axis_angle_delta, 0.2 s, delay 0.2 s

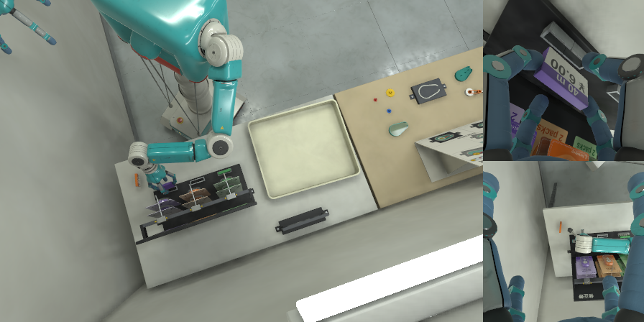R 333 -69 620, 0 0 -100, 0 100 0, 126, tips 0 -73 123, 72 0 123, 0 72 123, -72 0 123. L 522 276 69, 27 45 -85, -55 -65 -52, 48, tips 0 31 123, 32 0 123, 0 -31 123, -32 0 123. Base. Camera 413 577 1201, -13 -8 -99, -53 85 0

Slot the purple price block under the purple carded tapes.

right position: 0.0 0.0 0.0
left position: 0.5 0.5 -1.3; rotation: 0.95 0.02 0.30 5.8; gripper: 4.8; thumb: 0.0 0.0 0.0; index: -1.4 0.0 -0.4; middle: 0.0 0.0 0.0; ring: 1.4 0.0 -0.4
base: 0.0 0.0 0.0
